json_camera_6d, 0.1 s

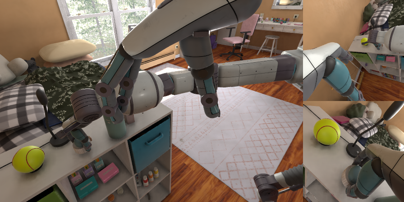R -290 176 654, 6 83 56, -81 -29 51, 60, tips 21 18 153, 30 100 154, 5 98 154. L 20 10 244, 6 83 56, 99 1 -11, 119, tips 21 14 152, 30 -130 154, 6 -130 154. Camera 540, -6 -83 -56
{"right": {"position": [-0.290, 0.176, 0.654], "rotation": [-0.582, 0.485, -0.652, -0.810, -0.285, 0.512], "gripper": 0.060, "thumb": [0.021, 0.018, 0.153], "index": [0.030, 0.100, 0.154], "middle": [0.005, 0.098, 0.154]}, "left": {"position": [0.020, 0.010, 0.244], "rotation": [0.093, -0.561, 0.822, 0.994, 0.006, -0.109], "gripper": 0.119, "thumb": [0.021, 0.014, 0.152], "index": [0.030, -0.130, 0.154], "middle": [0.006, -0.130, 0.154]}}

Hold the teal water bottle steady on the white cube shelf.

{"right": {"position": [-0.290, 0.142, 0.632], "rotation": [-0.417, 0.525, -0.742, -0.907, -0.184, 0.379], "gripper": 0.045, "thumb": [0.024, 0.051, 0.146], "index": [0.029, 0.076, 0.150], "middle": [0.006, 0.087, 0.152]}, "left": {"position": [0.017, 0.009, 0.249], "rotation": [0.100, -0.577, 0.811, 0.993, 0.005, -0.119], "gripper": 0.119, "thumb": [0.021, 0.014, 0.152], "index": [0.030, -0.130, 0.154], "middle": [0.006, -0.130, 0.154]}}
